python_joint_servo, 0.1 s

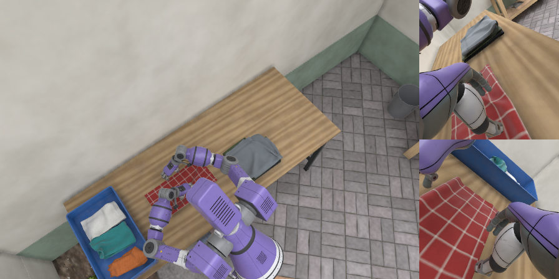R joints 78 25 -44 72 74 -75 -48, 585 -85 88, 3 -1 -100, 24 97 -1, 62, tips 15 8 125, 21 85 126, 4 85 125, -13 86 122. L joints 88 26 -75 96 89 -65 -43, 430 -46 88, 0 0 -100, 25 97 0, 62, tips 15 -8 124, 21 -86 125, 4 -86 125, -12 -86 122. Torso joints 425. Base. Camera -77 227 1983, 30 -31 -90, -78 -62 -5
right.servo_j([1.366, 0.436, -0.762, 1.265, 1.297, -1.316, -0.846])
right.gripper.move(0.062)
right.move_thumb(0.015, 0.008, 0.125)
right.move_index(0.021, 0.085, 0.126)
right.move_middle(0.004, 0.085, 0.125)
right.move_ring(-0.013, 0.086, 0.122)
left.servo_j([1.533, 0.452, -1.307, 1.670, 1.558, -1.143, -0.756])
left.gripper.move(0.062)
left.move_thumb(0.015, -0.008, 0.124)
left.move_index(0.021, -0.086, 0.125)
left.move_middle(0.004, -0.086, 0.125)
left.move_ring(-0.012, -0.086, 0.122)
torso.move(0.425)
base.move(0.000, 0.000, 0.000)

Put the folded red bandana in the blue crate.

right.servo_j([1.365, 0.437, -0.762, 1.267, 1.296, -1.315, -0.845])
right.move_index(0.021, 0.084, 0.126)
left.servo_j([1.534, 0.452, -1.308, 1.671, 1.558, -1.143, -0.755])
left.gripper.move(0.063)
left.move_index(0.021, -0.085, 0.125)
left.move_middle(0.004, -0.085, 0.125)
